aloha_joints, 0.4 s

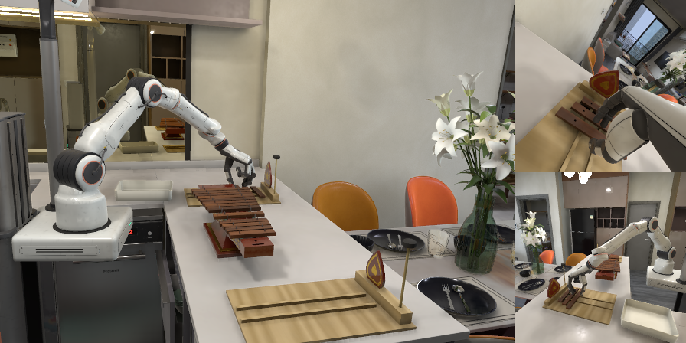R joints -53 44 75 -56 46 63, 593 562 64, 3 1 -100, 99 13 3, 34, tips 21 38 177, 34 94 178, 9 94 178, -14 57 94, -30 55 84. Torso joints 585. Base. Camera 444 -1320 589, 12 96 -24, 99 -11 5
[-0.920, 0.769, 1.310, -0.972, 0.807, 1.092, 0.25, 0.021, 0.038, 0.177, 0.034, 0.094, 0.178, 0.009, 0.094, 0.178, -0.014, 0.057, 0.094, -0.030, 0.055, 0.084, 0.585, 0.000, 0.000, 0.000]

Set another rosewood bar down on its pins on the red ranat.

[-0.920, 0.782, 1.314, -0.983, 0.797, 1.110, 0.25, 0.021, 0.039, 0.177, 0.034, 0.095, 0.178, 0.009, 0.095, 0.178, -0.014, 0.058, 0.094, -0.030, 0.056, 0.084, 0.585, 0.000, 0.000, 0.000]
